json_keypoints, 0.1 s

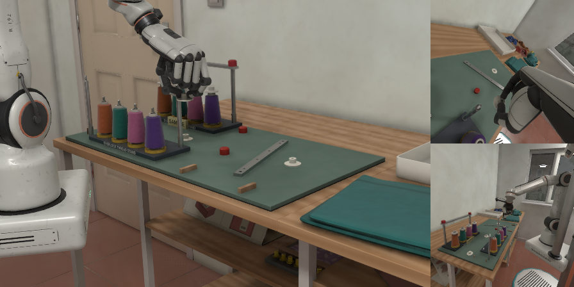R 432 243 171, 1 1 -100, 82 -58 1, 3, tips 24 47 154, 26 79 156, 9 64 89, -15 61 79, -31 59 72. Base. Camera 281 -1173 466, 15 95 -28, 99 -17 -3
{"arm": {"points": [430.3, 241.9, 290.5, 422.4, 249.3, 170.5, 441.2, 235.9, 170.6], "thumb": [24.4, 47.5, 154.2], "index": [26.1, 79.3, 156.0], "middle": [9.3, 64.5, 89.0], "ring": [-14.6, 60.9, 79.4], "little": [-31.2, 59.2, 72.0]}, "base": [0.0, 0.0, 0.000]}

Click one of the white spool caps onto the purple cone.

{"arm": {"points": [387.6, 264.7, 290.0, 379.8, 270.0, 170.0, 396.2, 258.6, 170.1], "thumb": [25.9, 57.4, 150.7], "index": [28.0, 69.4, 151.0], "middle": [9.3, 64.6, 88.8], "ring": [-15.1, 61.5, 79.0], "little": [-30.5, 59.1, 71.9]}, "base": [0.1, 0.0, 0.000]}
